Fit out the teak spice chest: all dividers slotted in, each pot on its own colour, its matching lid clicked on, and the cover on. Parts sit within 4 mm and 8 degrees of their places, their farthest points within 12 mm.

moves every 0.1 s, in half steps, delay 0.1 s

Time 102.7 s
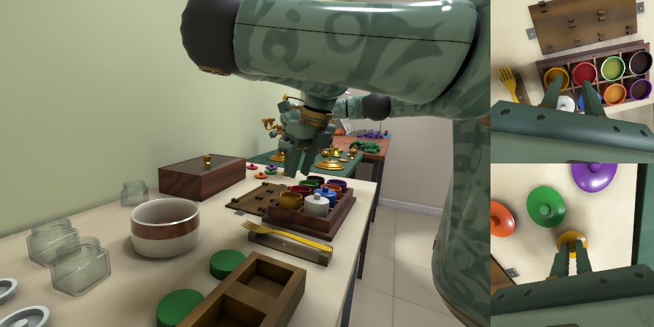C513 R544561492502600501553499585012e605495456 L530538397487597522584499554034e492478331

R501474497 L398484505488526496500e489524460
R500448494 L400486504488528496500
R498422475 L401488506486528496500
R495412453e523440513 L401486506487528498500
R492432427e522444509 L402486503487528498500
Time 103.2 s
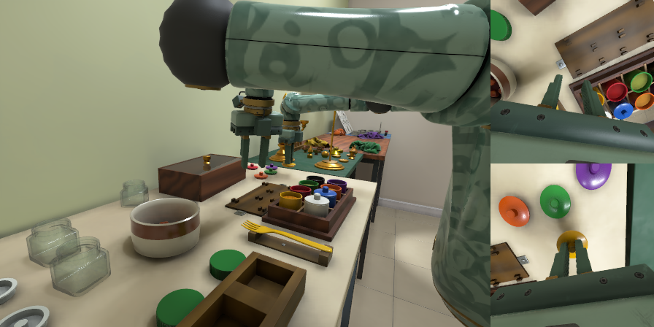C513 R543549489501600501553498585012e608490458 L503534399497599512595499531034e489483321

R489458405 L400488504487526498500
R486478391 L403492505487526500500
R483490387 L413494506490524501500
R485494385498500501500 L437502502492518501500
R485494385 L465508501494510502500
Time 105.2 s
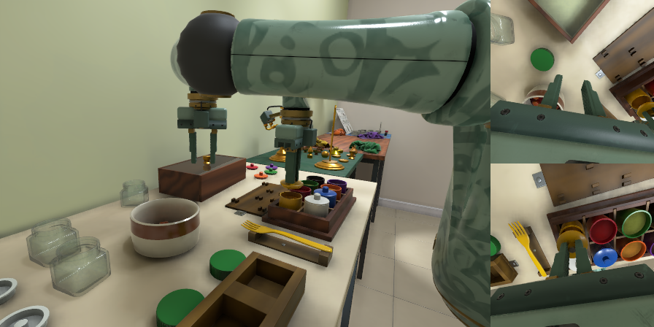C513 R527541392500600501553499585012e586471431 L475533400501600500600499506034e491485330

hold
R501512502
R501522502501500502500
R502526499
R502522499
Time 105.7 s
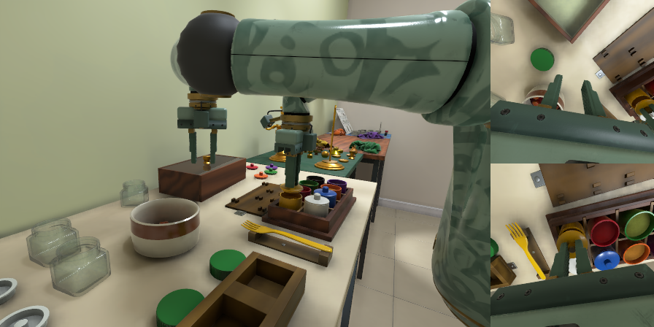C513 R527544392499600501553499585012e586473431 L475533400501600500600499506034e491485330

R502518499
R500516500
R500518500
R502522499
R502524499
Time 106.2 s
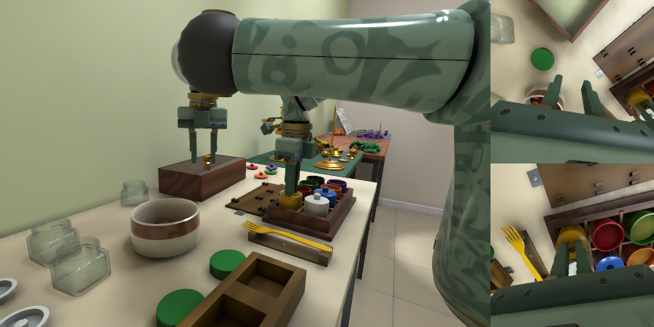C513 R527547392499600501553499585012e585475431 L476533400500600501600500506034e491484330

R502518499
R502496499
R502474499
R502470499
hold
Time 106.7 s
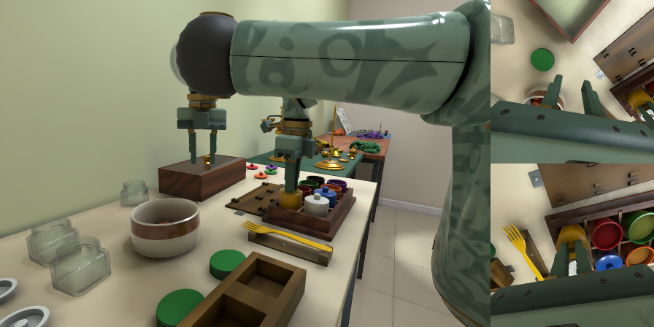C513 R527545392499600501553499585012e586474431 L475533401501600500600499506034e491485330

hold
hold
R500498500
hold
R502504499
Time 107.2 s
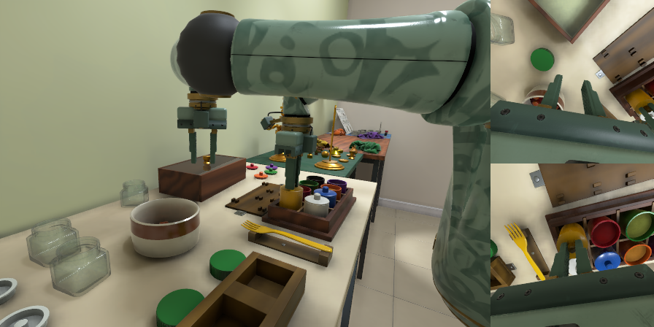C513 R528544392499600501553499585012e586473431 L475533400501600500600499506034e491485330

R500514500
R500520500
R500516500
R502508499500500500522
hold
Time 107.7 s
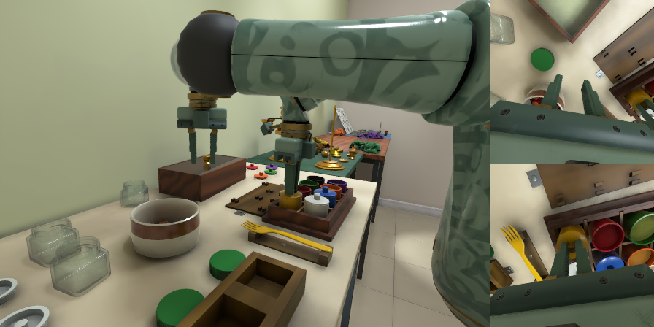C513 R527548392499600501553499585015e585475431 L475533400501600500600499506034e491485330

hold
hold
R503490501
R501472504
R506460523503504501500
R513460557503506503500
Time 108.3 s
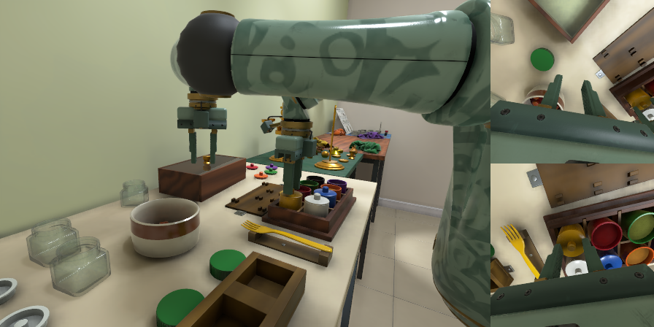C513 R528545392499600501553499585034e586474432 L475533400501600500600499506034e491485330

R520468584501508504500
R523474600501510504500
R525480606503510503500
R525482606505510503500
R525486606503510503500
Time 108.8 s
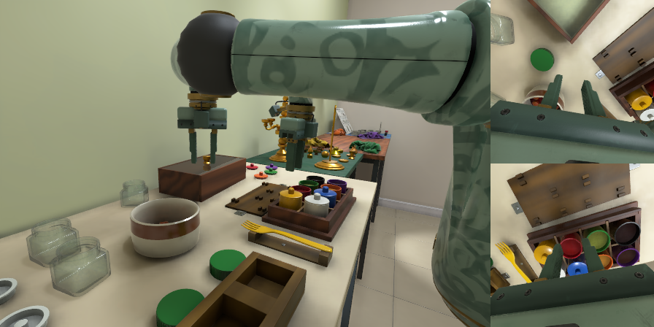C513 R533537414496600503560500580034e597469445 L475533401501600500600499506034e491485330

R526488607503510503500
R526488607503510503500
R525488606505510503500
R525490606505510503500
R523492606505510503500e544500525
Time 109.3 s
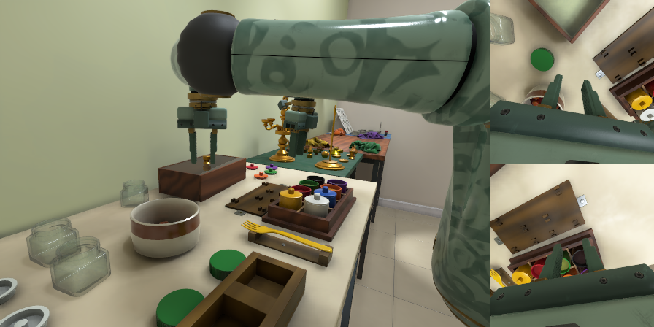C513 R539534442494600507567499574034e612469457 L475533400501600501600499506034e491485330

R523492606504510505500
R525490606504510505500
R526492607505510503500
R524492610505510503500
R523494606506510504500
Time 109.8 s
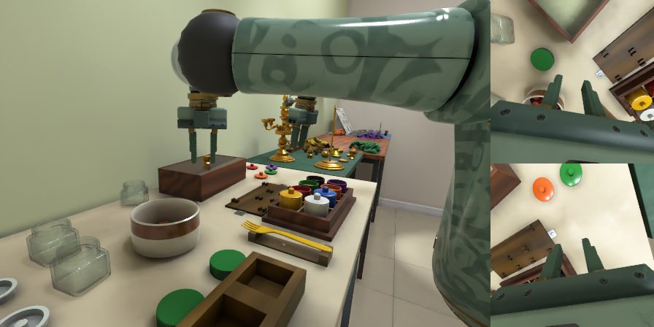C513 R546532471491599511573499568034e623470463 L475533400501600501600499506034e491484330

R523496600506510504500
R519500582503508503500
R512506553503506501500
R506508525 L499500498
R503504508
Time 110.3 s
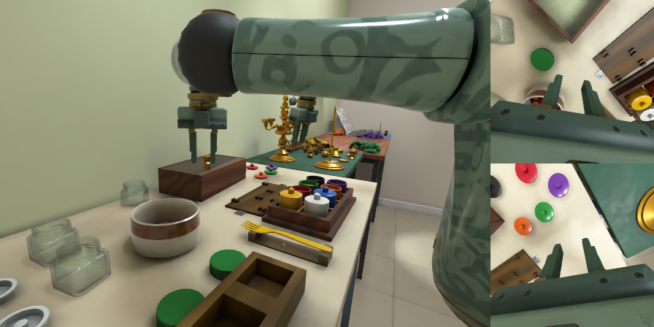C513 R552532494490599514578499562034e627475466 L475533401501600500600499506034e491484330

hold
hold
B500499503
B500495512
B500489525
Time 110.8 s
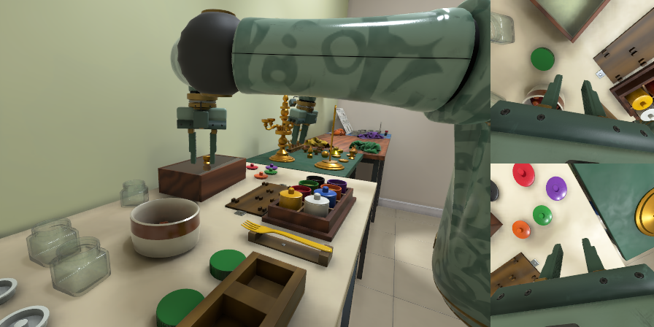C513 R551533495490598515578499562034e627475466 L475533400501600500600499507034e492484330

B501483539
B501478551
B501473561
B501470568
B502468573
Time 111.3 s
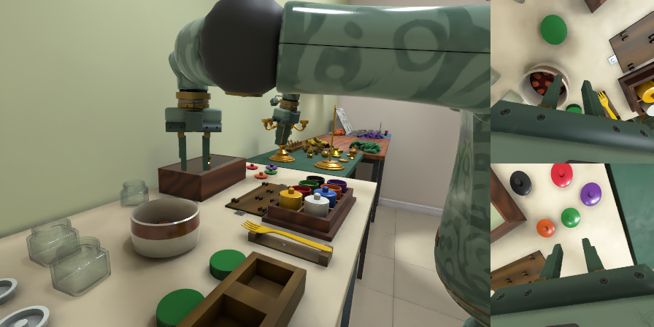C513 R532533488488598513566499575034e613475472 L473533381501600501597499524034e500484317

B502467577
B502467577
B502468575
B502471568
B502474562
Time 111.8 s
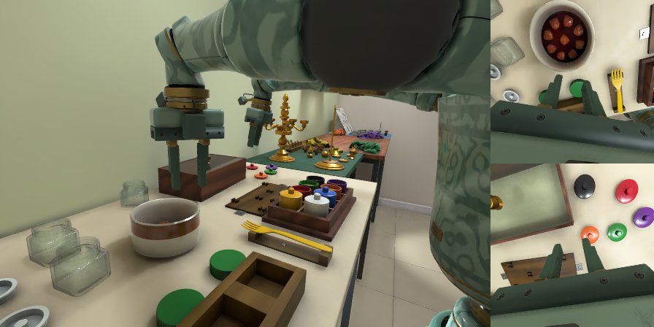C513 R505533470485598509543499590034e587475477 L478533352500600501587499550034e521484297

B501478551
B500482540
B500488527
B500494514
hold
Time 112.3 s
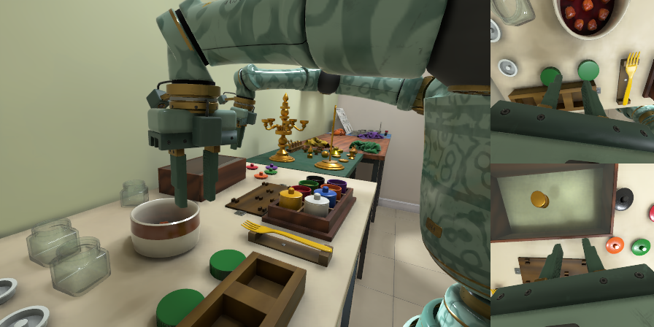C513 R492533458484598506529499596034e570475477 L483533336500600501578499563034e536484288

hold
hold
hold
hold
R500502519
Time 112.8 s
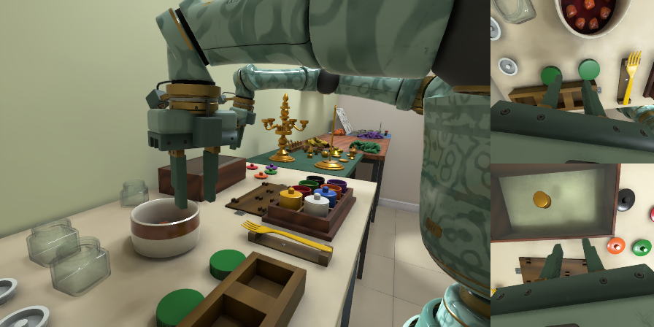C513 R492533457484598506529499596034e569475477 L483533336500600501578499563034e537484288

R498508543
R496512569500502500500
R495516586
R495518592
R496520594
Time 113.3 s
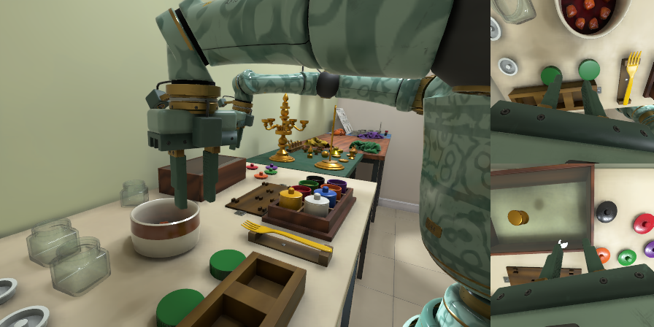C513 R491536473484599506529499596034e571478480 L483533336500600501578499563034e537484288

R493524593501502502500
R494534589
R496552569
R497566547
R498562524500502500500
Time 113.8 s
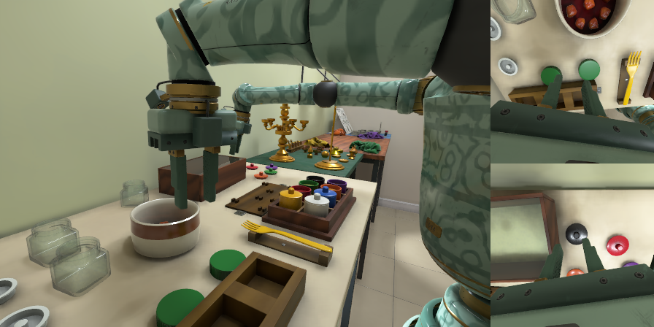C513 R490546494484599506530499595034e570486480 L483533336500600501578499563034e537484288

R499548509
R501524502
hold
hold
R501512496503500501500
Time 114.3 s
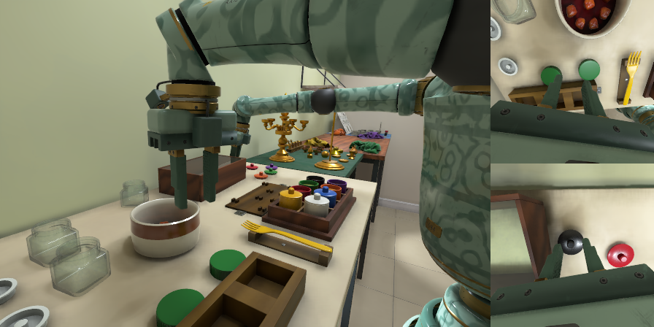C513 R489554497484599506531499595034e569493478 L483533336500600501578499563034e537484288

R501526491
R502530493
R501522497
R502512499
R502506499
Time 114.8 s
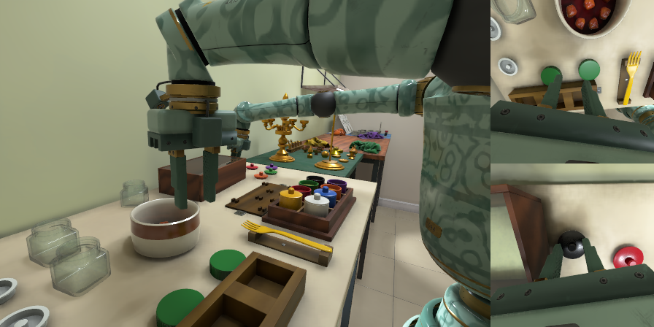C513 R489560496484598507531498595034e569495478 L483533336500600501578499563034e537484288

hold
hold
hold
R500498500500500500466
hold
hold
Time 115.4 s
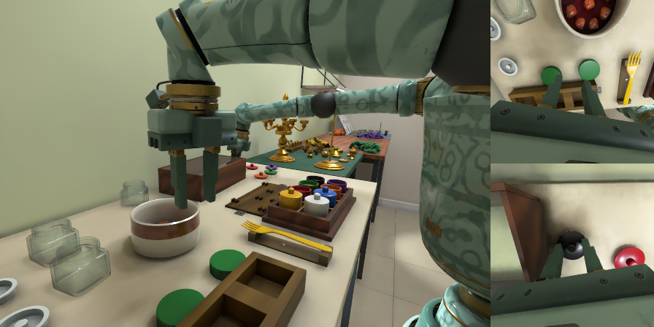C513 R489561496484598507531498595016e569496477 L483533336500600501578499563034e537484288

hold
R503486501e506484506
R504464499
R510436492500502500500
R518416484500504500500
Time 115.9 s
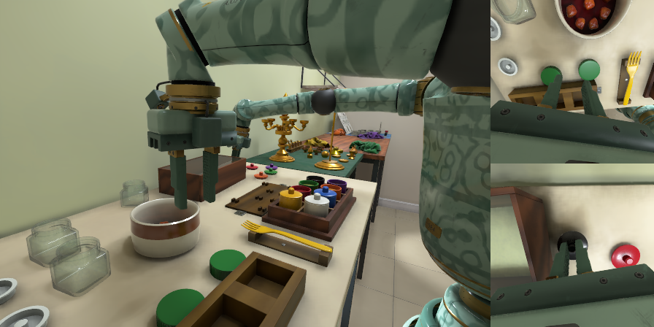C513 R490556495484598507531498595012e569493479 L483533336500600501578499563034e537485288

R530410471500506500500
R546416455498506501500
R559432442497506499500
R568448433497508499500e551452538
R572466425499508498500
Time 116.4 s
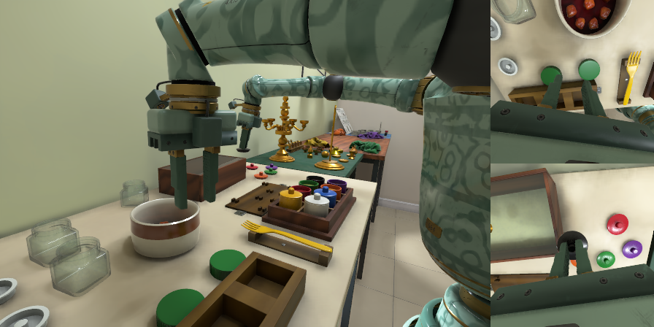C513 R500536485483598508536499593012e580480490 L483533336500600501578499563034e537484288

R576478424499508498500
R576488424499508498500
R576496424497508497500
R577500421497508499500
R578504423499508498500
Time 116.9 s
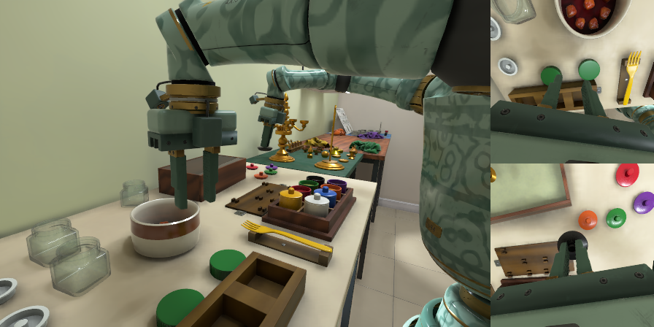C513 R519532465483598509543499590012e590472496 L483533336500600501578499563034e537484288

R577508421499508498500
R575508422499508498500
R577510421499508498500
R578510423497508499500
R574512425497508499500
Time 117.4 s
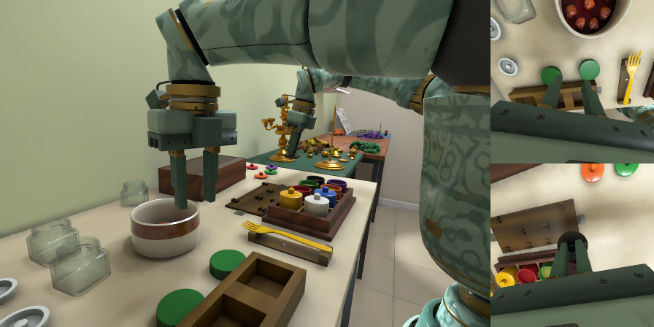C513 R538534444484598510549499587012e591467495 L483533336500600501578499563034e537484288

R571516428499508498500
R559522442499506498500
R536524463
R517520482
R508510493
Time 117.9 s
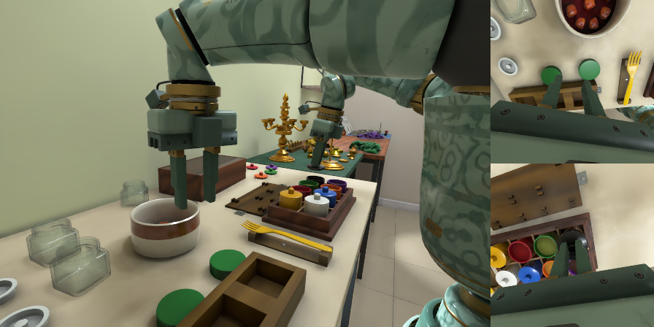C513 R552539430485598510554499584012e585464489 L483533336500600501578499563034e537484288

R504502499500502500500
hold
hold
R499512503
R497524503
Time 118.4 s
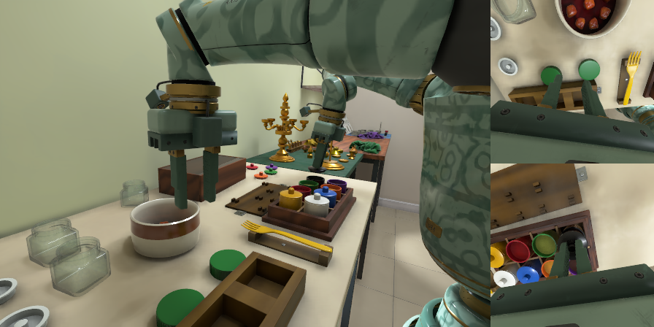C513 R552540430485598510554500584012e584464489 L483533336500600501578499563034e537484288

R499526503
R500520500
R502516499
R502516499
R501520502
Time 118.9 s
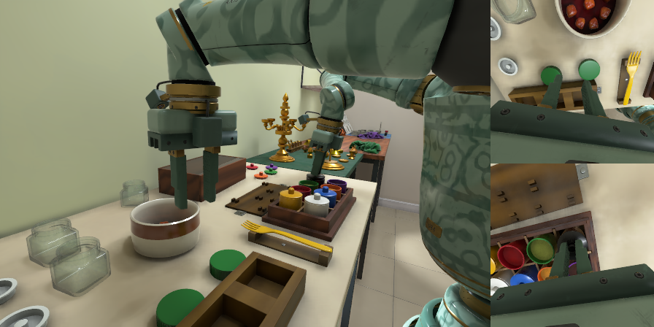C513 R552546430485598510554499584012e582468489 L483533336500600501578499563034e537484288

R501524502
R499526503
R501516502499500498500
R501496502
R501476502
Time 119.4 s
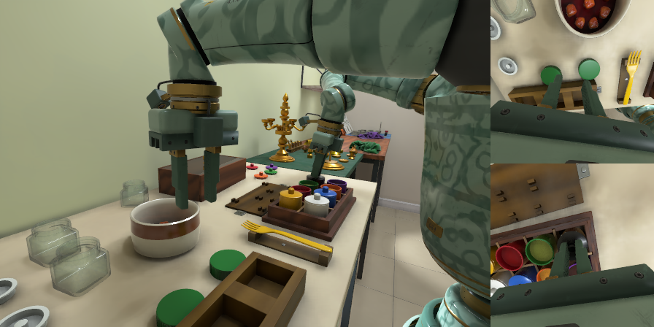C513 R552547430484598510554500584012e582469489 L483533336500600501578499563034e537484288

R502472499
R504482499
hold
hold
hold
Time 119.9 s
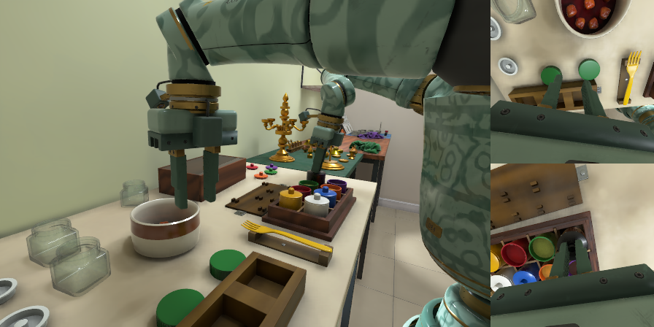C513 R552544430485598510554500584012e583466489 L483533336500600501578499563034e537484288

hold
R502508499
R502518499
R502520499
R500514500500500500522
